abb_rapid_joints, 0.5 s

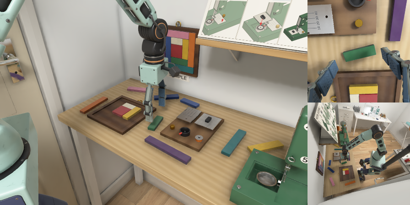R joints -26 36 -5 106 5 38 67, 479 180 825, 1 1 -100, -76 -65 -1, 98. Torso joints 311. Base. Camera 202 -432 1248, 35 79 -51, 91 -42 -3
MoveAbsJ [-26.1,35.7,-5.4,106.0,5.4,38.1,67.1], vmax, fine, tool0;
g_MoveTo 97.8;
Set_torso [310.6];
Set_base [0.0,0.0,0.0];

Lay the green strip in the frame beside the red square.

MoveAbsJ [-26.2,37.3,-5.3,106.8,5.7,35.6,67.2], vmax, fine, tool0;
Set_base [0.1,-0.1,0.0];
